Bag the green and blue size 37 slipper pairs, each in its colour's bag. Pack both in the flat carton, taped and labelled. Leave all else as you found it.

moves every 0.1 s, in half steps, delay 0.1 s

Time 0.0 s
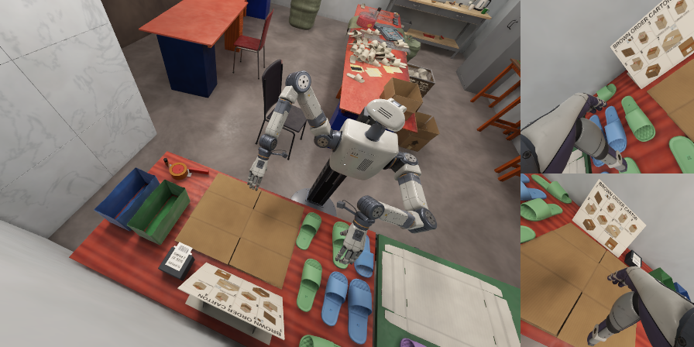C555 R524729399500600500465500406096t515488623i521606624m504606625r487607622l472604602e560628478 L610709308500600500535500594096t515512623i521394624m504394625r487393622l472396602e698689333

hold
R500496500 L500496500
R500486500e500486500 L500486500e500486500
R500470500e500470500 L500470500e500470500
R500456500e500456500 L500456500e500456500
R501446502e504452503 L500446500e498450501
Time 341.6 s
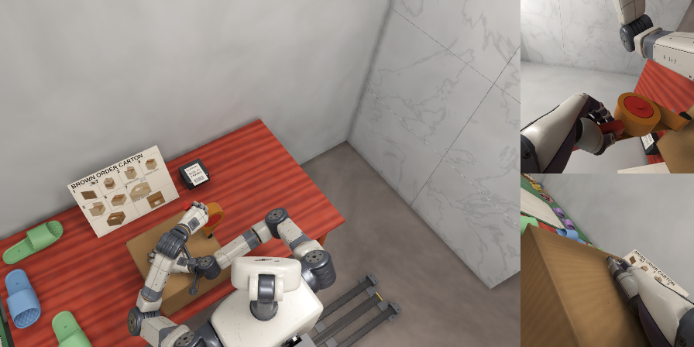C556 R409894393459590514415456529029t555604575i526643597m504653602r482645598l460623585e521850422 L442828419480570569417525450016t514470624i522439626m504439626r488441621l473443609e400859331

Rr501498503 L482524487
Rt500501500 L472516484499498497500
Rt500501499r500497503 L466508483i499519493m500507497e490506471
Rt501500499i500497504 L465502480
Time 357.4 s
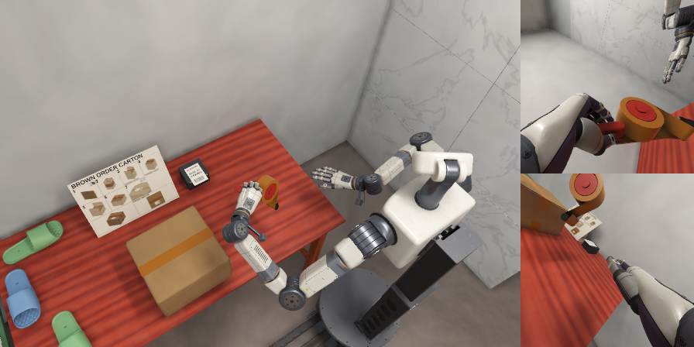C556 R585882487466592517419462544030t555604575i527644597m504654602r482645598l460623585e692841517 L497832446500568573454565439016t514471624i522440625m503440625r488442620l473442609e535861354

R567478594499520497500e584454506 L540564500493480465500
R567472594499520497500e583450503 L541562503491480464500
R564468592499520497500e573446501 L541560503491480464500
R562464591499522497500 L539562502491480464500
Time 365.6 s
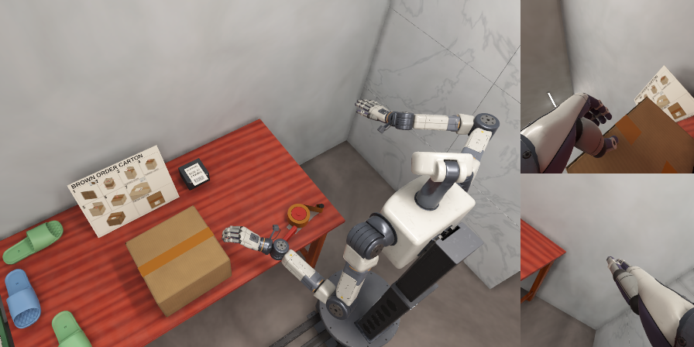C556 R630847553483595526449469580030t555604575i527644597m504654602r482645598l460623585e734808510 L469880423411544512541589478032t515477624i521430626m504430625r488429621l473427610e580881353

hold
B500502497
B500507487
B500516472
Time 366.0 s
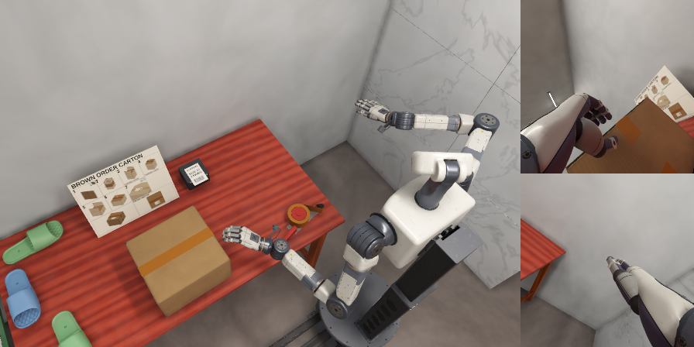C556 R631847553483595526450469581030t555604575i527644597m504654602r482645598l460623585e735808509 L469880424411544512541589478032t515477624i521430626m504430625r488429621l473427610e579881353

L498500499 B500524457
B499532445
B498537435
B496542427
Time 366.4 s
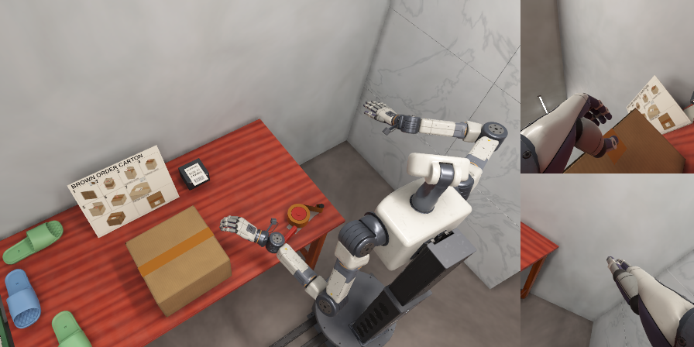C556 R642848548487595528460469586030t555604575i527644597m504654602r482645598l460623585e740808488 L465880441413544524538589473032t515477624i521430626m504430625r488429621l473427610e563881357

B494544422
B491544421
B489541425
B488538431
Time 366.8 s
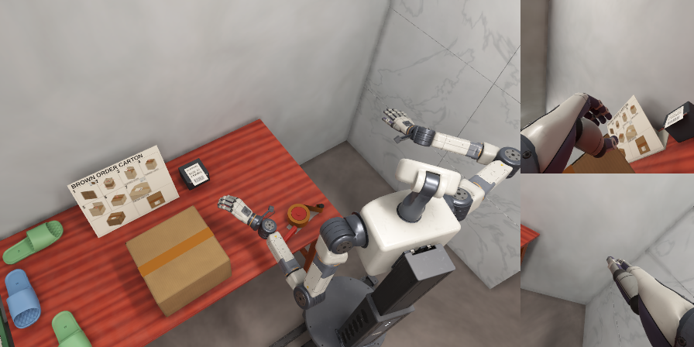C556 R661847533493595530480469593030t555604575i527644597m504654602r482645598l460623585e744808453 L464880467421544542531589465032t515477624i521430626m504430625r488429621l473427610e542881364

B488533439
B488525450
B491518463
B495511478
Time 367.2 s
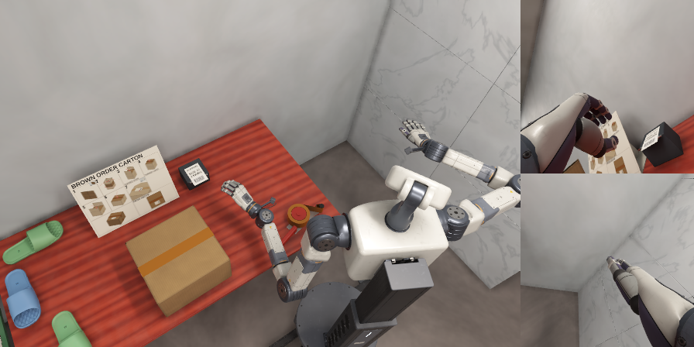C556 R673847517498595531496469595030t555604575i527644597m504654602r482645598l460623585e742808427 L469880485429544554525588461032t515477624i521430626m504430625r488429621l473427610e530881369

hold
hold
hold
hold
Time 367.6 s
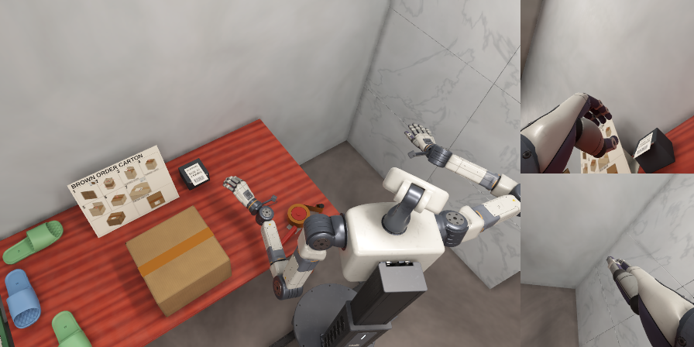C556 R676847515499595531498469595030t555604575i527644597m504654602r482645598l460623585e742808424 L470880487430544556524589460032t515477624i521430626m504430625r488429621l473427610e529881369

hold
hold
hold
hold
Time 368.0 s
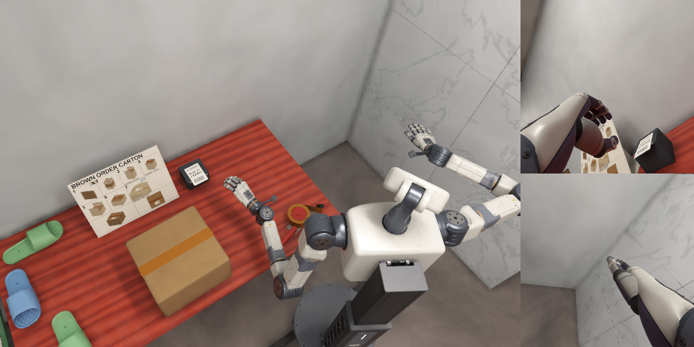C556 R675847515499595531498469595030t555604575i527644597m504654602r482645598l460623585e742808424 L470880487430544556524589460032t515477624i521430626m504430625r488429621l473427610e529881369

hold
L468524506
L434548512
L410564515
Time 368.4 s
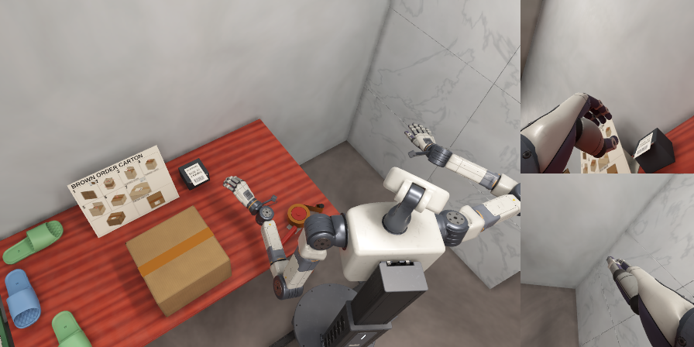C556 R676847515499595531498469595030t555604575i527644597m504654602r482645598l460623585e742808424 L466882488430544556524589460032t515477624i521430626m504430625r488429621l473427610e525880371

L411564516498498499500
L415564518
L421562523
L429558531
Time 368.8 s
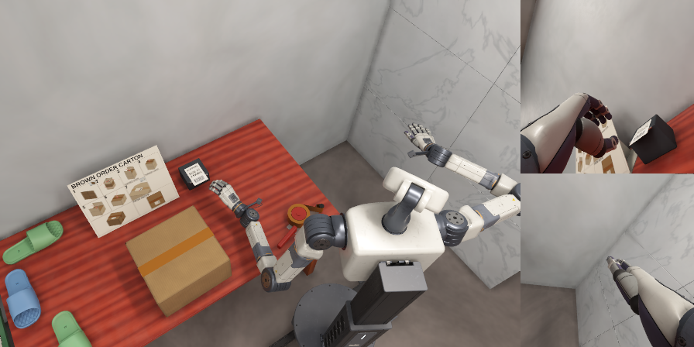C556 R675847515499595531498469595030t555604575i527644597m504654602r482645598l460623585e742808424 L449895491430544555524588460032t515477624i521430626m504430625r488429621l473427610e512876379

L444552541
L455548551
L463544556
L467534553
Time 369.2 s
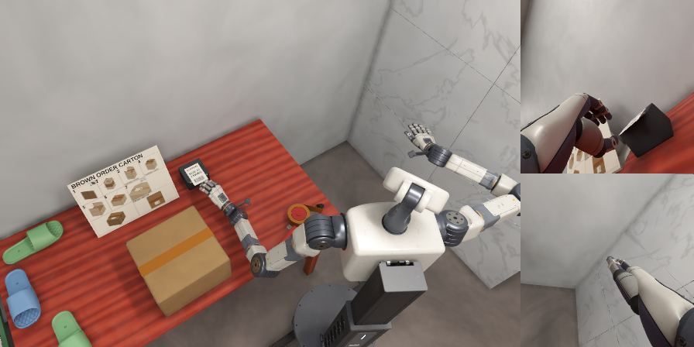C556 R675847515499595531498469595030t555604575i527644597m504654602r482645598l460623585e742808424 L438905500430544556524588460032t515477624i521430626m504430625r488429621l473427610e505873395

L471522548
L474512543
L478508536
L485502522
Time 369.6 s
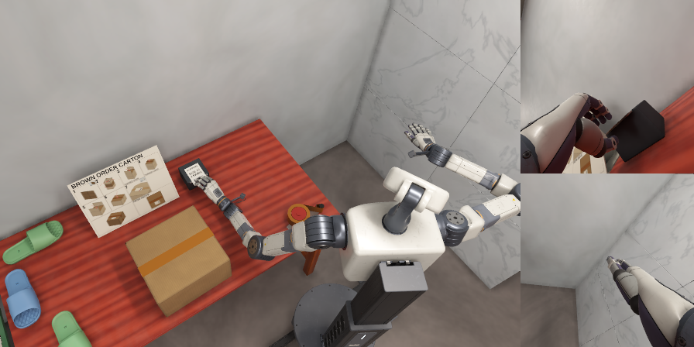C556 R676847515499595531498469595030t555604575i527644597m504654602r482645598l460623585e742808424 L432909509430544555524588460032t515477624i521430626m504430625r488429621l473427610e504869410

L493500510
hold
hold
hold
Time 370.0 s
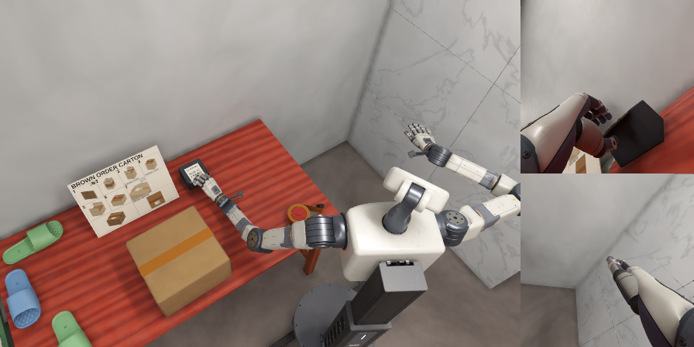C556 R676847515499595531498469595030t555604575i527644597m504654602r482645598l460623585e742808424 L431909511430545555524588460032t515477624i521430626m504430625r488429621l473427610e503868412

Lt500495500i500506500m500505500r500505500l500504500
hold
Li500506500m500505500r500505500l500505500
Lt500496500i500506500m500505500r500505500l500505500
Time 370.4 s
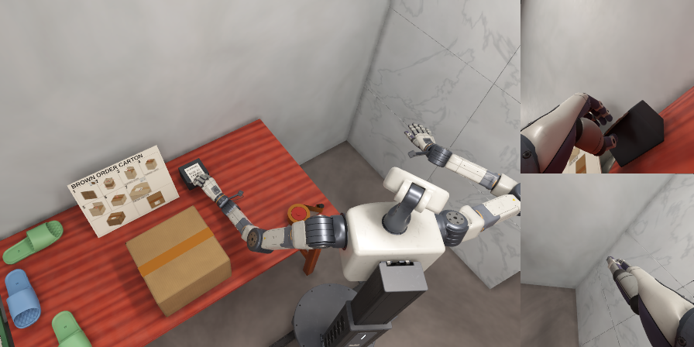C556 R676847515499595531498469595030t555604575i527644597m504654602r482645598l460623585e742808424 L431909511430545555524588460022t515472624i521435626m504434625r488434621l473431610e503868412

Lt500496500i500506500m500505500r500505500l500506500
Lt500496500i500506500m500505500r500505500l500506500
Lt500496500i500506500m500505500r500505500l500506500
Lt500496500i500506500m500505500r500505500l500506500
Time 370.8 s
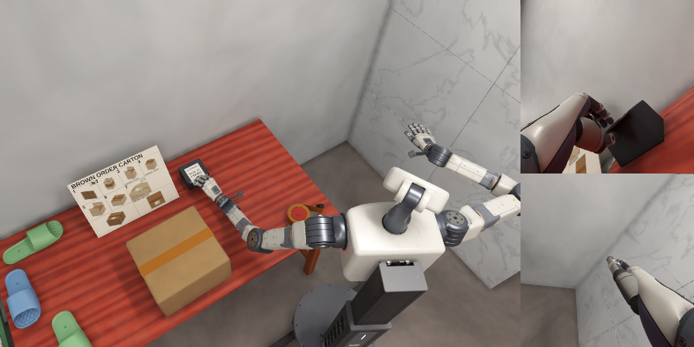C556 R676847515499595531498469595030t555604575i527644597m504654602r482645598l460623585e742808424 L431909511430545555524588460012t515468624i521442626m504440625r488440622l472438610e503868412

Lt500496500i500507500m500505500r500505500l500506500
Lt500496500i500502499m500505500r500505500l500506500
Lt500496500m500505500r500505500l500505500
Lt500495500m500505500r500505500
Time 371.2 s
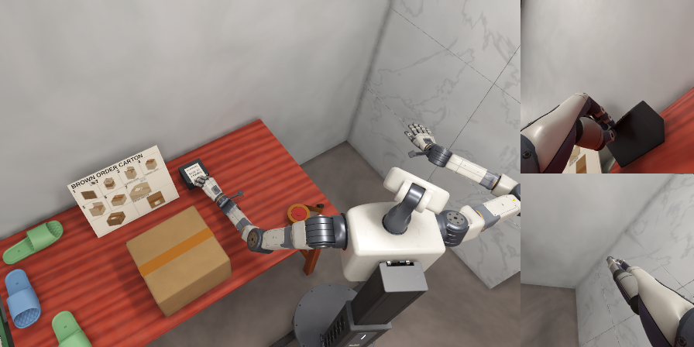C556 R676847515499595531498469595030t555604575i527644597m504654602r482645598l460623585e742808424 L431909511430545555524588460003t515463624i521445626m504446625r487446622l472446610e503868412

Lt500495500
Lt500499500m500501500r500504500l500503499
L502498496t500494498i500504499m500502499r500503500
L504492491t501489496i500507498m500504498
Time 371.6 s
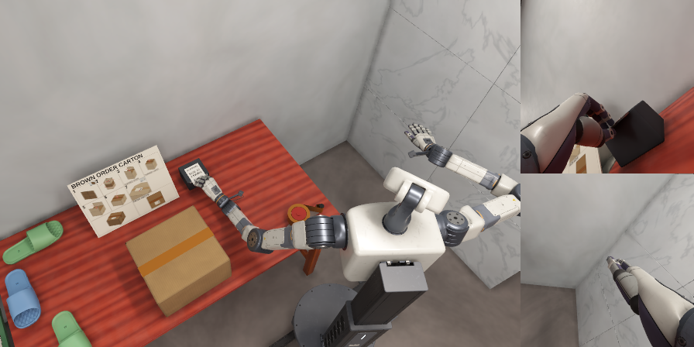C556 R676847515499595531498469595030t555604575i527644597m504654602r482645598l460623585e742808424 L431909511430545555524588460001t515462625i521444625m504447626r487451622l472449609e503869411

L507484486t501486494i500508497m500505497l500501500
L511482483t501488495m501506496r501503499
L517478475t501488496i499509497m501506497l500502500
L520474470
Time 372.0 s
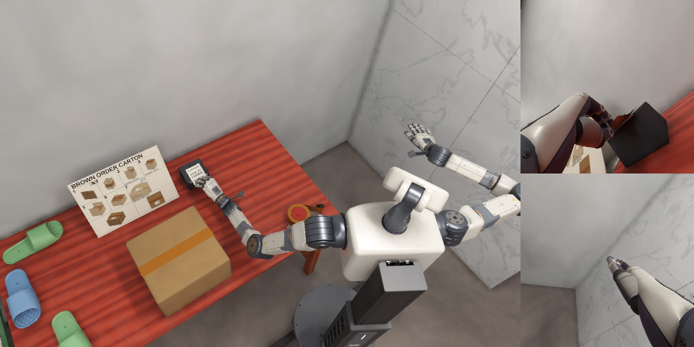C556 R676847515499595531498469595030t555604575i527644597m504654602r482645598l460623585e742808424 L433906508430545555524588460000t515458623i521446625m504448625r488453621l472450609e503871404

L522472464i499509497r500501500e515518438
L522472464e519518440
L523470462
L520468463
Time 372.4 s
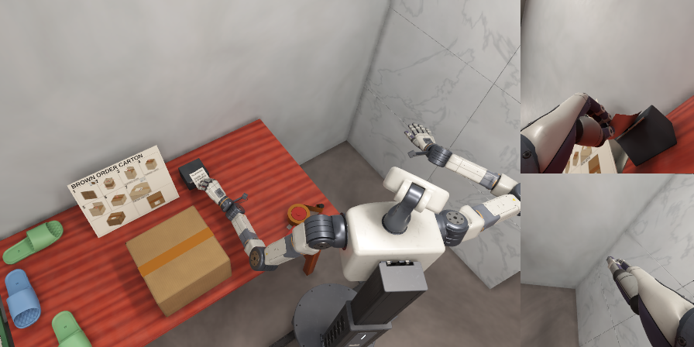C556 R676848515499595531498469595030t555604575i527644597m504654602r482645598l460623585e742808424 L437900501430545555525588459000t516458624i521446625m504448625r488454621l472451609e507874392

L524456461
L526438457
L527420455
L527412455
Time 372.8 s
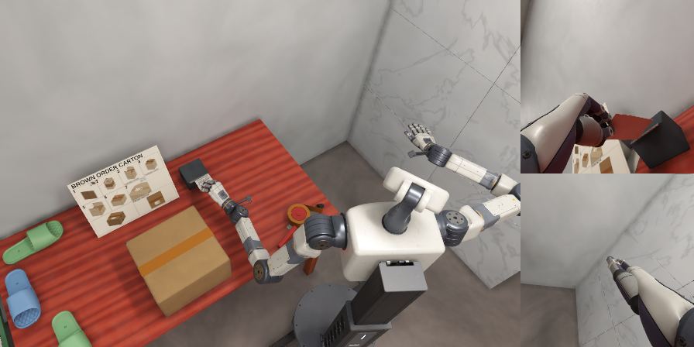C556 R675847515499595531498469595030t555604575i527644597m504654602r482645598l460623585e742808424 L442889492430545555525588459000t516458624i521446625m504448625r488454621l472451609e511876379

R494502499500494500500 L540416469502508501500
R480508499498486499500 L560428492501522503500
R469512500496478498500 L576438513499536502500
R463514502496474498500 L581446522498542504500
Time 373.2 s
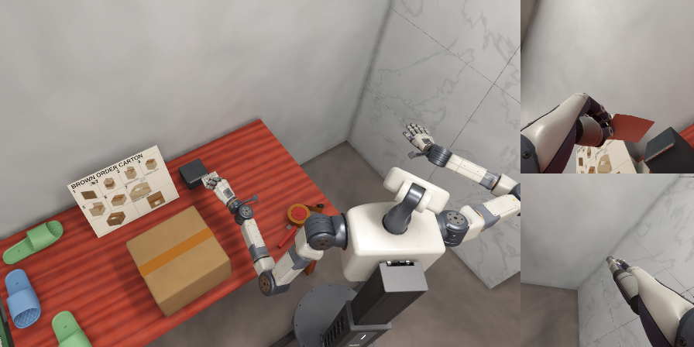C556 R672849515497596529488470595030t555604575i527644597m504654602r482645598l460623585e742808425 L455873490439545566517588456000t516458624i521446625m504448625r488454621l472451609e514875370

R463514502497472496500 L582450523498544504500
R464514500497474496500 L582452523499542502500
R465512498496474498500 L581452522499542502500
R466512501496474498500 L581456522499542502500
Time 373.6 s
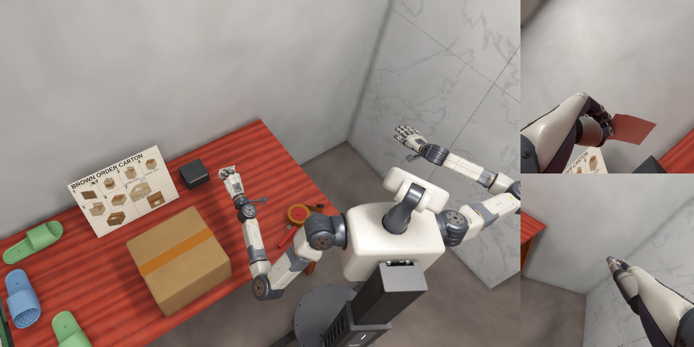C556 R665851515494596527473473592030t555604575i527644597m504654602r482645598l460623585e741809428 L470864495457544578504588453000t516458624i521446625m504448625r488454621l472451609e507870365

R464512500498474499500 L581458522498542504500
R464512500498474499500 L581460522499542502500
R464514500496474498500 L580460524499542502500
R464514500496474498500 L580462524499542502500e483496525
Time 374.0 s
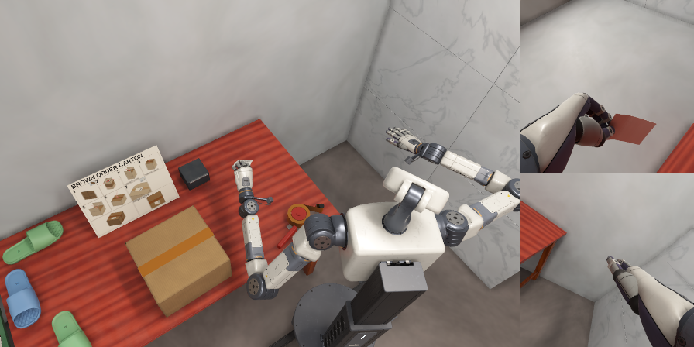C556 R658854515491597524456475586030t555604575i527644597m504654602r482645598l460623585e739809431 L487856499480545587489587453000t516458624i521446625m504448625r488454621l472451609e503867366

R466514501496474498500 L581464525498542504500e480496530
R464512500498474499500 L580466524497542501500e484500537
R464512500497474496500 L580468524497542501500e483498543
R464512500497474496500 L579470526499542502500e482496549
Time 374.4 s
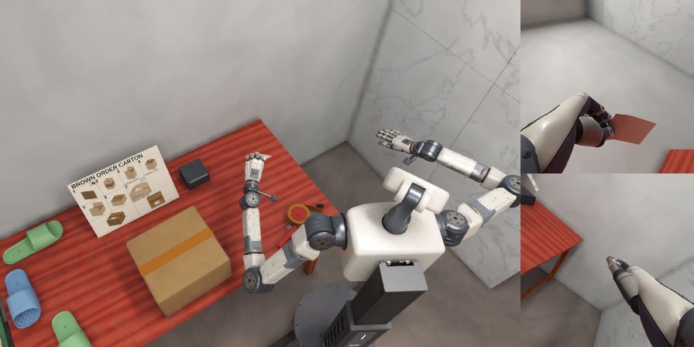C556 R651857514488597520441477577030t555604575i527644597m504654602r482645598l460623585e736809436 L504850504504546589474586457000t516458624i521446625m504448625r488454621l472451609e499866372

R465512503496474498500 L579474526499542502500e481496555
R464514500496474498500 L581476527499542502500e480496562
R466514501496474498500 L581478527499542502500e483494565
R464512500498474499500 L581480527498542504500e487492572
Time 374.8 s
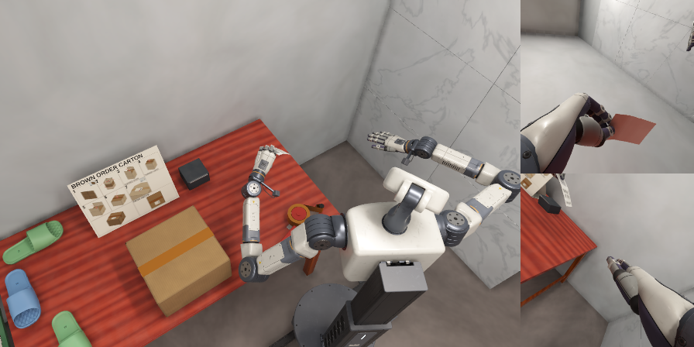C556 R643859515487598515426480564030t555604575i527644597m504654602r482645598l460623585e733810441 L523844510531547583460586467000t516458624i521446625m504448625r488454621l472451609e495865384

R464512500498474499500 L581480527498542504500e491492576
R464514500496474498500 L581482527496542503500e496494581
R464514500496474498500e475500532 L581484527497542501500e503492584
R466514501496474498500 L581488527499542502500
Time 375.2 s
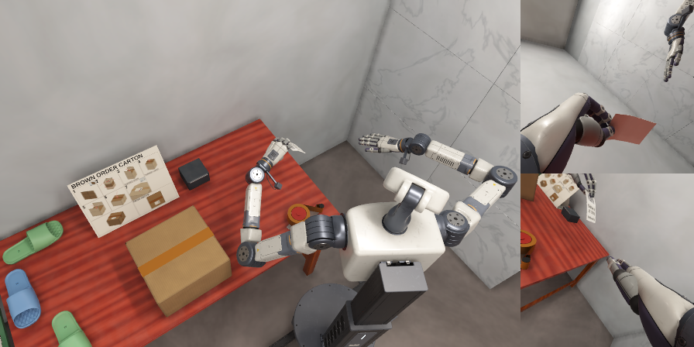C556 R637862514486598511417482552030t555604575i527644597m504654602r482645598l460623585e728810447 L538841514550549572452584476000t516458624i521446625m504448625r488454621l472451609e494864400

R464512500496474498500 L582490528499542502500
R464512500496476498500 L581492529499540502500
R464512500497476496500 L581492529499540502500
R466514501497474496500 L581498529498542504500
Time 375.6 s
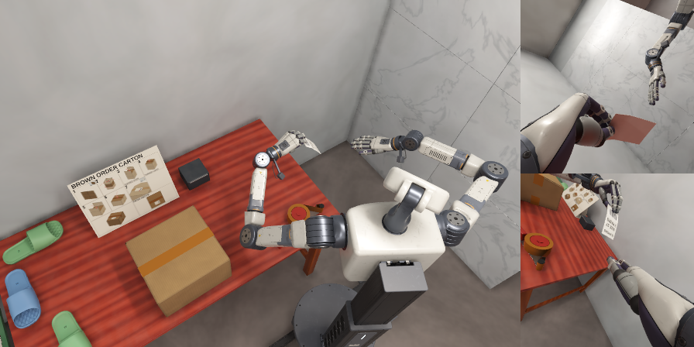C556 R629864514486599506408485537030t555604575i527644597m504654602r482645598l460623585e722812453 L555840519567550555446583491000t516458624i521446625m504448625r488454621l472451609e498862418

R473512500498478499500 L565498521498534504500
R485506499 L535500511
R496500498 L508500502500504500500
Lt501490496m500506497r500501499
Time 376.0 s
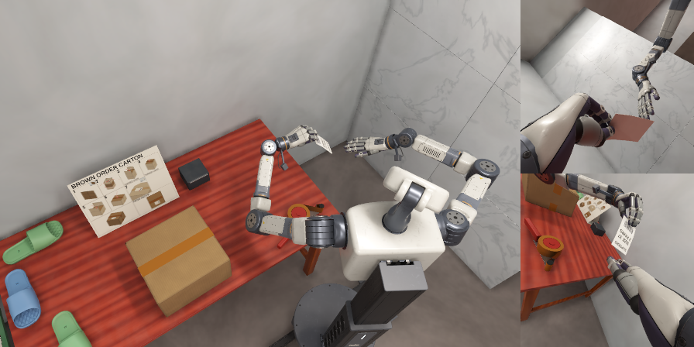C556 R626866514486599504405486528030t555604575i527644597m504654602r482645598l460623585e719814456 L564840522574551543444583499000t516458624i521446625m504448625r488454621l472451609e502860428

hold
hold
hold
R501502503 L501502503
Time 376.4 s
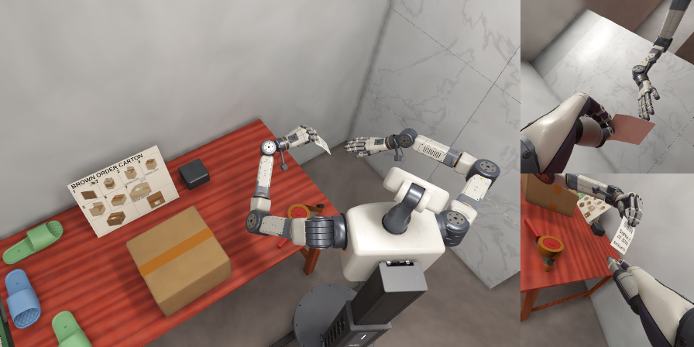C556 R626866514486599504405485528030t555604575i527644597m504654602r482645598l460623585e719814456 L563840522574551543444583499000t516458624i521447625m504449625r488455620l472451609e502860428

R501502503 L498502504
hold
L499500502
hold
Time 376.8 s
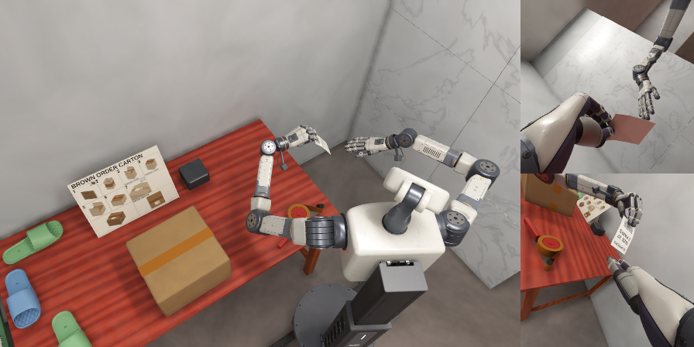C556 R626866514486599504405485528030t555604575i527644597m504654602r482645598l460623585e719814456 L563840522574551543444583499000t516458624i521447625m504449625r488455620l472451609e502860428

hold
R500500500
B498503503
B494510508
B489518515
